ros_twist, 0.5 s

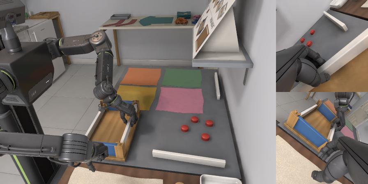R 526 -337 126, 0 0 -100, 5 100 0, 33, tips 12 16 104, 20 62 106, 6 62 105, -9 34 55, -18 32 50. L 567 -44 63, 4 1 -100, -100 -3 -4, 9, tips 13 -28 104, 20 -49 106, 5 -50 105, -9 -36 47, -18 -35 43. Base. Camera 814 -796 713, -21 83 -52, 98 21 -7

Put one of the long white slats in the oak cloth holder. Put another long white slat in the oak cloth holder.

right_twist: {linear: {x: 0.000, y: 0.000, z: 0.000}, angular: {x: 0.00, y: 0.00, z: 0.00}}
right_gripper: {position: 0.033}
right_thumb: {thumb_x: 0.000, thumb_y: 0.000, thumb_z: 0.000}
right_index: {index_x: 0.000, index_y: 0.000, index_z: 0.000}
right_middle: {middle_x: 0.000, middle_y: 0.000, middle_z: 0.000}
right_ring: {ring_x: 0.000, ring_y: 0.000, ring_z: 0.000}
right_little: {little_x: 0.000, little_y: 0.000, little_z: 0.000}
left_twist: {linear: {x: 0.000, y: -0.002, z: -0.038}, angular: {x: 0.00, y: 0.00, z: 0.00}}
left_gripper: {position: 0.000}
left_thumb: {thumb_x: 0.000, thumb_y: 0.002, thumb_z: 0.001}
left_index: {index_x: 0.000, index_y: 0.000, index_z: 0.000}
left_middle: {middle_x: 0.000, middle_y: 0.000, middle_z: 0.000}
left_ring: {ring_x: 0.000, ring_y: 0.000, ring_z: 0.000}
left_little: {little_x: 0.000, little_y: 0.000, little_z: 0.000}
cmd_vel: {linear: {x: 0.000, y: 0.000}, angular: {z: 0.000}}
